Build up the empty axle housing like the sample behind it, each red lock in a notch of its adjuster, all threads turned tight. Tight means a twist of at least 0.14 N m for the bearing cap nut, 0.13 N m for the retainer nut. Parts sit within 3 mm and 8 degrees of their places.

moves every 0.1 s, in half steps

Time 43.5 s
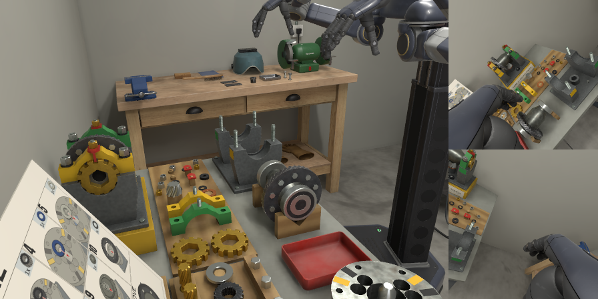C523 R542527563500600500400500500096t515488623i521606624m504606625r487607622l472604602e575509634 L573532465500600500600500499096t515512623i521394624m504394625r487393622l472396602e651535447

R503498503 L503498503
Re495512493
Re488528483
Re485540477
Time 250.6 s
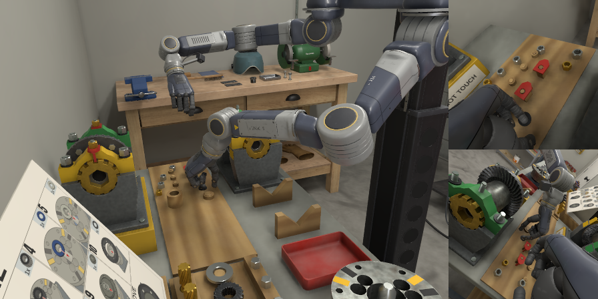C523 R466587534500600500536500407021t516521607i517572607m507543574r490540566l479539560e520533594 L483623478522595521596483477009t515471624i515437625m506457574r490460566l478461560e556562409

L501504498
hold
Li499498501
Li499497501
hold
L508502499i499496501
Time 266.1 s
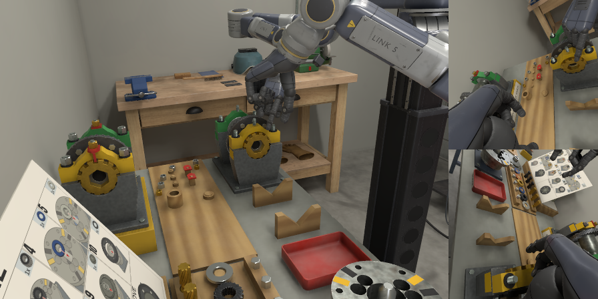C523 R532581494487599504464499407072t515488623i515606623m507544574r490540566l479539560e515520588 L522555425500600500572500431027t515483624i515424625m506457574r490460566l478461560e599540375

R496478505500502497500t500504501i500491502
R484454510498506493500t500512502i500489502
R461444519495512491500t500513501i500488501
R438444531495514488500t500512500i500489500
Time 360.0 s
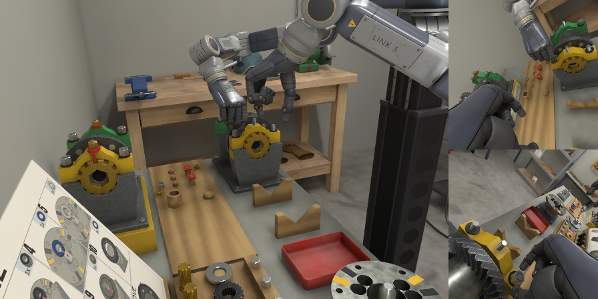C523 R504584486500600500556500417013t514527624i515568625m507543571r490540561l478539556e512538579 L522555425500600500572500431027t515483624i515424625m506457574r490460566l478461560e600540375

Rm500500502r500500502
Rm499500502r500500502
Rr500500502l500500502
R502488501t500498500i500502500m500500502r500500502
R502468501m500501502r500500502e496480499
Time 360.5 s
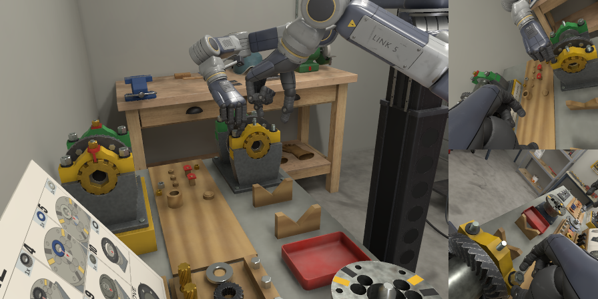C523 R504583486500600500556500417013t514527624i515567625m506543573r490540564l478538559e511538579 L522555425500600500572500431027t515483624i515424625m506457574r490460566l478461560e600540375

R494456501499508502500r500500502l500501501e498472506
R480454502497522503500e501470511
R463470501497532503500
R448500501498536506500
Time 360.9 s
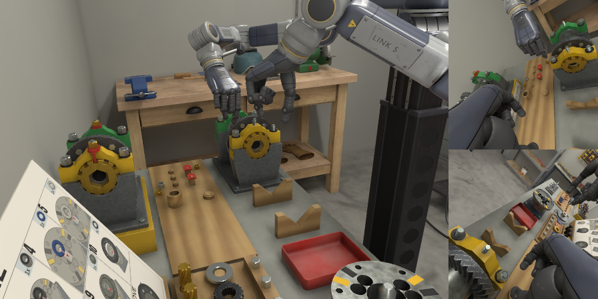C523 R499575486498600499543500410016t514525624i515569625m506544574r490540566l478539560e512532581 L522555425500600500572500431027t515483624i515424625m506457574r490460566l478461560e600540375

R440522500498536506500
R440532500498536506500
R444536498498536506500e502506501
R446538499499536507500
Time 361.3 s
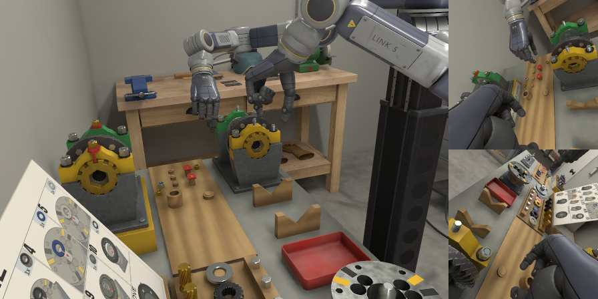C523 R486581486494600499517500401016t514525624i515569625m506544574r490540566l478539560e513534582 L522555425500600500572500431027t515483624i515424625m506457574r490460566l478461560e600540375

R448540501499534507500
R449542499499534507500
R449542496499536507500
R449540496499536507500e491498482
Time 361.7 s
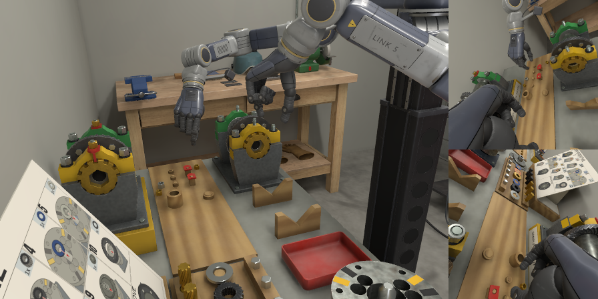C523 R474591485489599501490500400016t514525624i515569625m506544574r490540566l478539560e512536581 L522555425500600500572500431027t515483624i515424625m506457574r490460566l478461560e600540375

R450542498501536506500
R450542498502536507500
R450542498502536507500
R450542498502536507500
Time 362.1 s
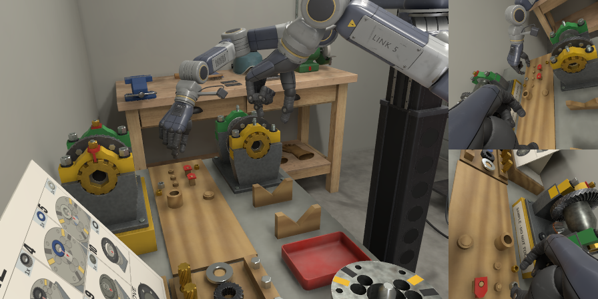C523 R463599485486599505467500406016t514525624i515569625m506544574r490540566l478539560e510536576 L522555425500600500572500431027t515483624i515424625m506457574r490460566l478461560e600540375

R450544500502536507500
R452544499502536507500
R456538497503532505500e490512455
R464532499502526504500e490508458
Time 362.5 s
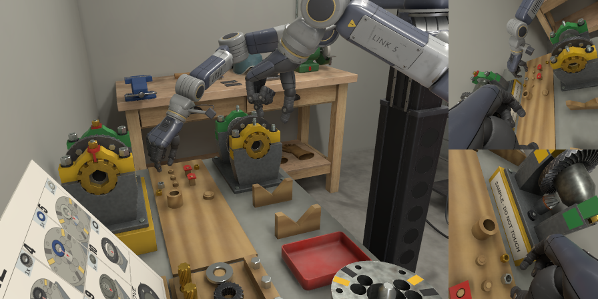C523 R451610484485598512441500420016t514525624i515569625m506544574r490540566l478539560e508539568 L522555425500600500572500431027t515483624i515424625m506457574r490460566l478461560e600540375

R477520499502516504500e496508473
hold
R500500503500502500500
hold
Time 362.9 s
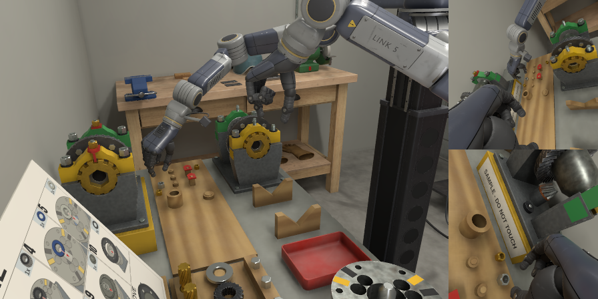C523 R448613484484598514435500424016t514525624i515569625m506544574r490540566l478539560e507540564 L522555425500600500572500431027t515483624i515424625m506457574r490460566l478461560e600540375

hold
R503512500
R504526501
R504532501
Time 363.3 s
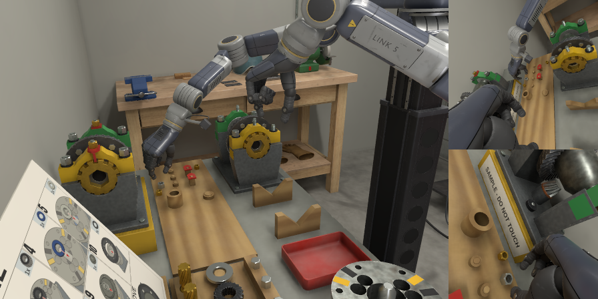C523 R448616484485598514435500424016t514525624i515569625m506544574r490540566l478539560e507541564 L522555425500600500572500431027t515483624i515424625m506457574r490460566l478461560e600540375

R502530501
R503526503
R503522503
R502512501
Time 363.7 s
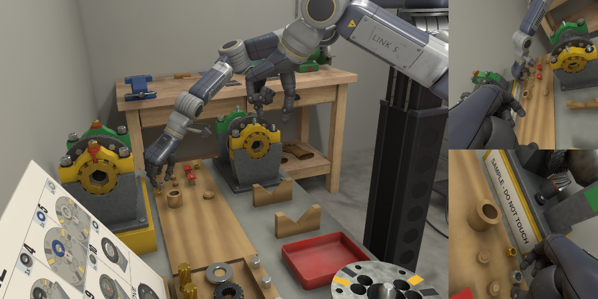C523 R448622484485598514434500424016t514525624i515569625m506544574r490540566l478539560e508545563 L522555425500600500572500431027t515483624i515424625m506457574r490460566l478461560e600540375

hold
R502498501
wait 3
Rt501504500i500496500
hold
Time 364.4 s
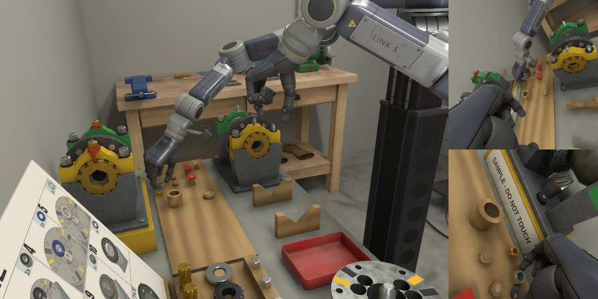C523 R448623484485598514435500424016t514525624i515569625m506544574r490540566l478539560e508546562 L522555425500600500572500431027t515483624i515424625m506457574r490460566l478461560e600540375

Ri500496500
Rt500503500i500496500
Ri500496500
Rt500503500i500496500
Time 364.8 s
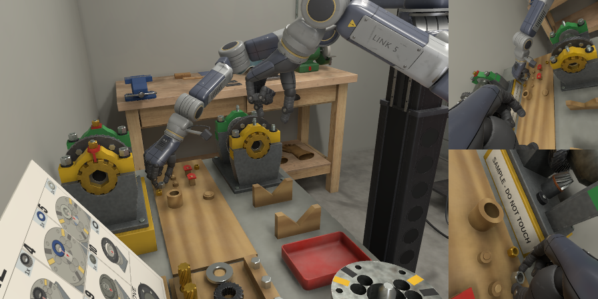C523 R448623484485598514435500424009t515530624i515564625m506544574r490540566l478539560e508546562 L522555425500600500572500431027t515483624i515424625m506457574r490460566l478461560e600540375

Ri500496500
Rt500501500i500498500
Rt501505499i501494498m500500498r500501498l501500498
Rt501510497i502490496m500500497r500500497
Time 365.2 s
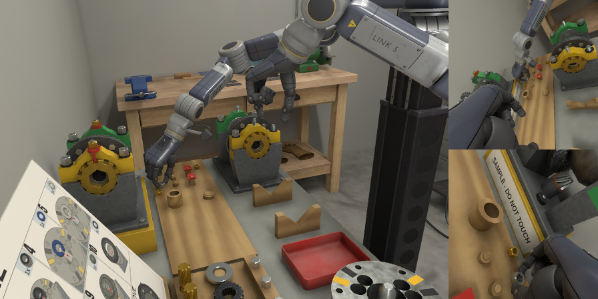C523 R448622484485598514435500424007t515531624i515562625m506544574r490540566l478539559e508546562 L522555425500600500572500431027t515483624i515424625m506457574r490460566l478461560e600540375

Rm500500497r500500497l501500497
Rt501512497i501491497m500500497r500500497
Rt501511497m500500497r500500497l501500498
Rm500500497r500500497l501500498
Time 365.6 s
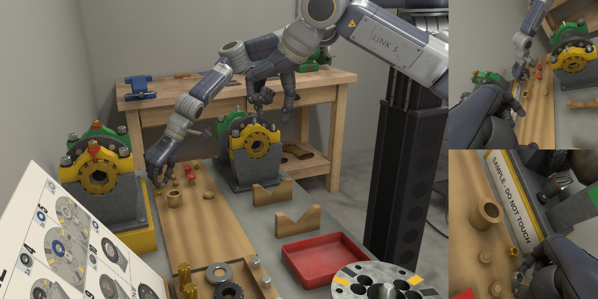C523 R448623484485598514435500424006t515532624i516561625m506544570r490540562l479539556e508546562 L522555425500600500572500431027t515483624i515424625m506457574r490460566l478461560e600540375

Ri502490497m500500497r500500497l500500498
R504486501
R504466501499498502500m500500497r500501497l500500498e495478506
R517444504499496502500e493464518
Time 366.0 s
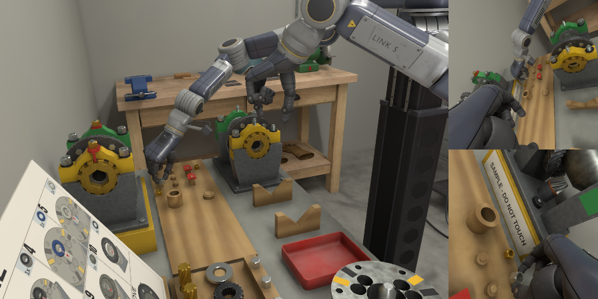C523 R448618484484598513435500424006t515532624i516561625m506544566r490540558l479539553e508543563 L522555425500600500572500431027t515483624i515424625m506457574r490460566l478461560e600540375

R540428508500492500500i501490497m500500497l500501498
R559420510501490498500
R571420512500490500500m500501498r500501499l500501499
R581424512500490500500e510458545
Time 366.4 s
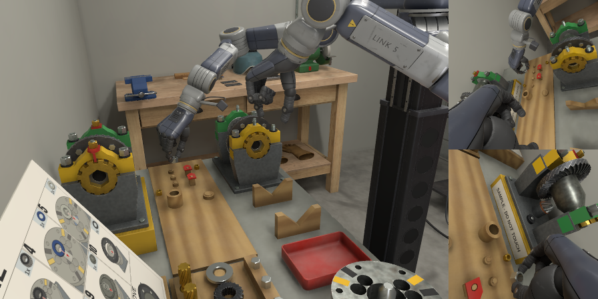C523 R462601486482598512441499419006t515532624i516561625m506545563r490541557l478541552e509534573 L522555425500600500572500431027t515483624i515424625m506457574r490460566l478461560e600540375

R584428512501490498500e511452543
R586430512501490498500r499501499l500501499e512454539
R589434512501488498500e513462534
R591438513500488497500e516464531
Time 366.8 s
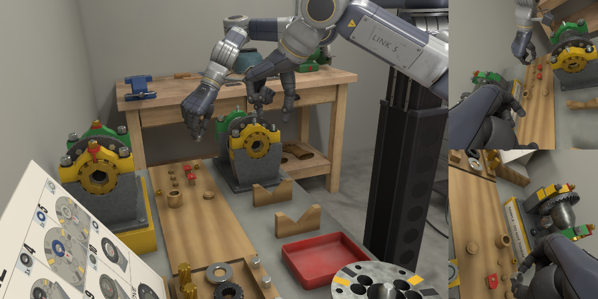C523 R480586488482598511448500415006t515532624i516561625m506545563r490542556l478542551e512525582 L522555425500600500572500431027t515483624i515424625m506457574r490460566l478461560e600540375

R591440513498490499500e515460523
R593442513500492500500e513464519
R596444512e511462515
R598452514501498498500e509462508
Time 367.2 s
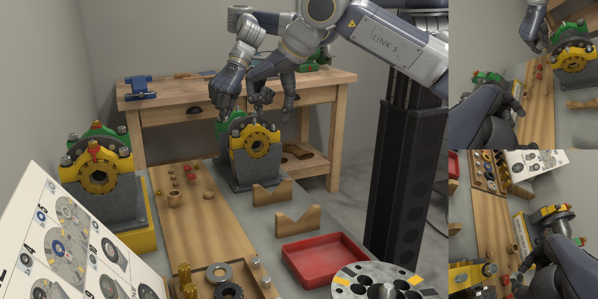C523 R500574491481598510452499412006t515532624i516561625m506545563r490542556l478542551e515516587 L522555425500600500572500431027t515483624i515424625m506457574r490460566l478461560e600540375

R601458513e504470501
R603466513e499472492
R608480514e493474481
R598504514e486486467
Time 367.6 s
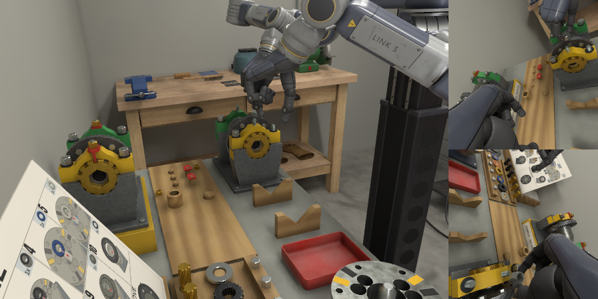C523 R523568493481598510452499412006t515532624i516561625m506545563r490542556l478542551e515510585 L522555425500600500572500431027t515483624i515424625m506457574r490460566l478461560e600540375

R580536510e475510456
R556552508e475524458
R527548505e483526473
R510532503e491520490
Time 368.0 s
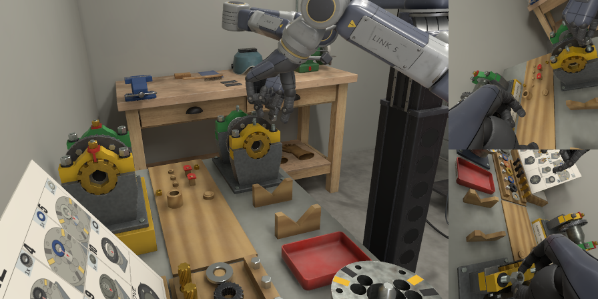C523 R532577494481598510452500412006t515532624i516561625m506545563r490542556l478542551e511513577 L522555425500600500572500431027t515483624i515424625m506457574r490460566l478461560e600540375

R506514502e495510496
Re500502497
hold
hold
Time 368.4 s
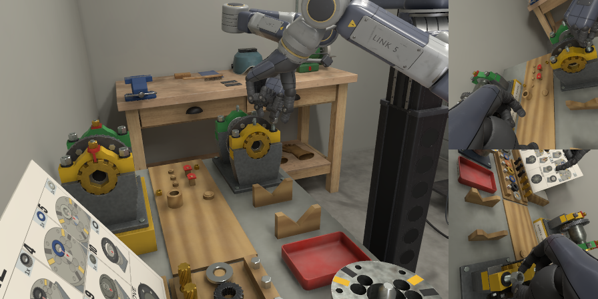C523 R533579495481598510452500412006t515532624i516561625m506545563r490542556l478542551e510515576 L522555425500600500572500431027t515483624i515424625m506457574r490460566l478461560e600540375

R500506500
R500512500
R500514500
R502514501
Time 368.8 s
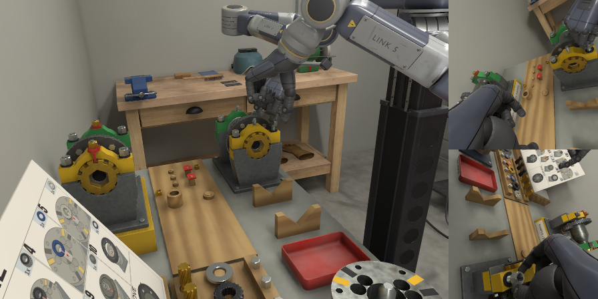C523 R533582494482598510452500412006t515532624i516561625m506545563r490542556l478542551e510516576 L522555425500600500572500431027t515483624i515424625m506457574r490460566l478461560e600540375

R502510501
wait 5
Rt501505499i501495499
Rt500501500i500500501
Rt500498500i500501500
Ri500501499
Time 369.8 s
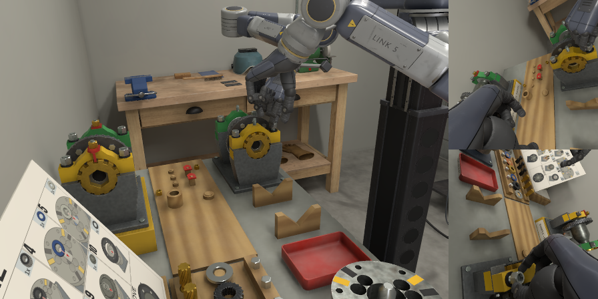C523 R533583494482598510452500412008t515531624i516563626m506545563r490542556l478542551e510517576 L522555425500600500572500431027t515483624i515424625m506457574r490460566l478461560e600540375

hold
hold
R511500506497496495500
R525500513493492486500
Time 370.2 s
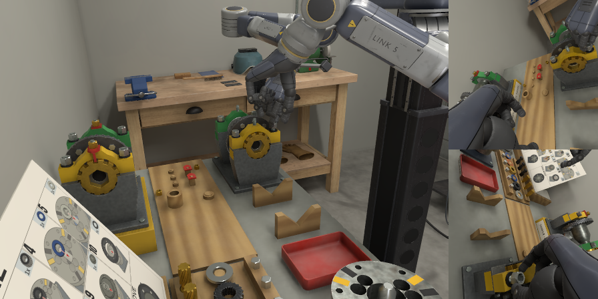C523 R533583494483598509453500412010t515530624i516565625m506545563r490542556l478542551e510518577 L522555425500600500572500431027t515483624i515424625m506457574r490460566l478461560e600540375

R516502521491488480500e542498587
R479502529491486477500e572474614
R453500516491488482500i500494499
R455500486493494489500i500490499
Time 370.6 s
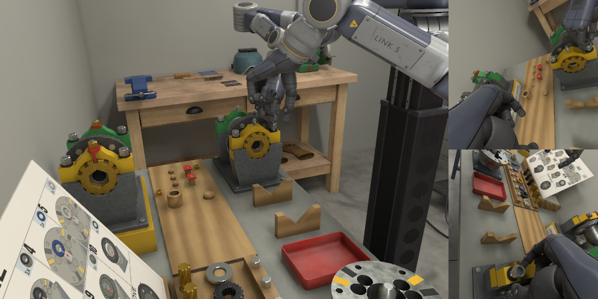C523 R531583497497600501462500408012t515530624i515569626m506545563r490542556l478542551e521515595 L523555424500600500572500431027t515483624i515424625m506457574r490460566l478461560e600540375

R490500465i500491499
R529500465500498497500t500499500i500498500m500499503r500499502l500499502
R547498490i500502500m500498504r500500503l501499504
R546498523t507505500r500500503l501499504
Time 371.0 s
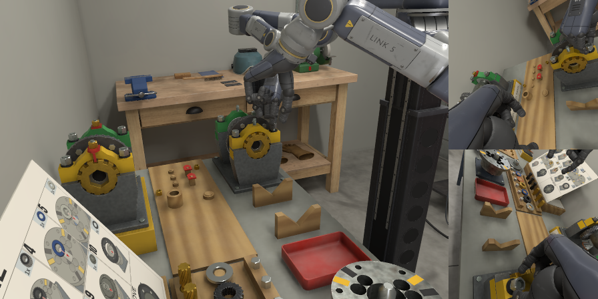C523 R534583492500600500464500407014t511524625i516563625m506544565r490542558l478541553e517517589 L521555425500600500572500431027t515483624i515424625m506457574r490460566l478461560e599540375

R514498540t506507499m500500502r500500502l500500502e534488547
R472498537t501502500i499501500m500501504r500500502l500499502e543474551
R453500513t499499500i499500500r500500502l501499503e522478521
R450504482i499494499m500500504r500500502e485492477
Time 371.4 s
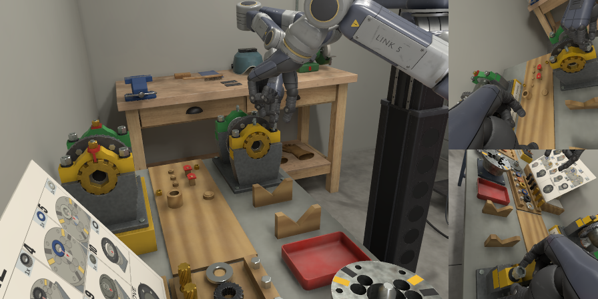C523 R531583497500600500464500407013t516530624i515571626m506544570r490542561l478540556e523514597 L523555424499600500572500431027t515483624i515424625m506457574r490460566l478461560e600540375

R488502464i500492498m500500502r500500502
R530500467i500498499m500500502r500500502l500500501
R550498492i500501500
R549498522t506505500r500499501
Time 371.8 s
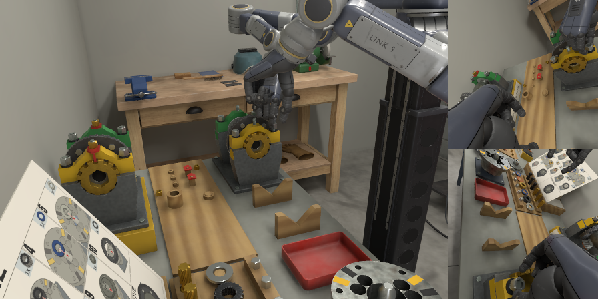C523 R532583492500600501464501407016t509523624i515564625m507544572r490542563l478539558e517516589 L521555425500600500572500431027t515483624i515424625m506457574r490460566l478461560e599540375

R515498538t505506500r500499501
R472500537t501502500m500500501r500499501l501500501e543476551
R453500513r500500502e522474521
R452502483t499499500r500500501e487490479
